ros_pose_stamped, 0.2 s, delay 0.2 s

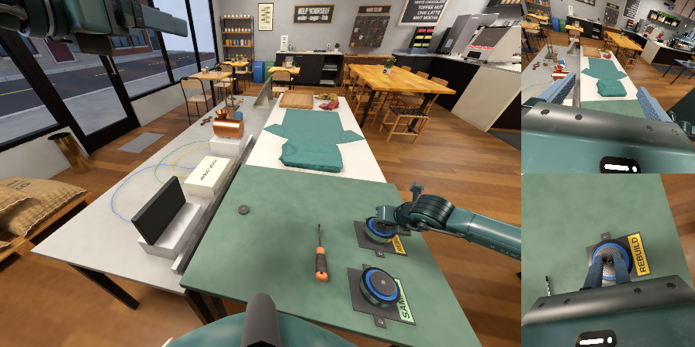R 478 -400 85, 51 -14 -85, -28 -96 0, 20. L 490 176 575, 87 -47 -17, -47 -88 1, 110. Base. Camera 115 0 570, 79 0 -62, 0 -100 0
right_pose: {position: {x: 0.4783, y: -0.3996, z: 0.0847}, orientation: {x: 0.952, y: -0.135, z: 0.272, w: 0.036}}
right_gripper: {position: 0.0197}
left_pose: {position: {x: 0.4905, y: 0.1759, z: 0.5750}, orientation: {x: 0.741, y: -0.184, z: 0.625, w: 0.159}}
left_gripper: {position: 0.1100}
base: {forward: 0.0000, left: 0.0000, turn_left: 0.000}

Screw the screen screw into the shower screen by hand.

right_pose: {position: {x: 0.4794, y: -0.4001, z: 0.0859}, orientation: {x: 0.986, y: 0.031, z: 0.166, w: -0.006}}
base: {forward: -0.0002, left: 0.0002, turn_left: 0.000}
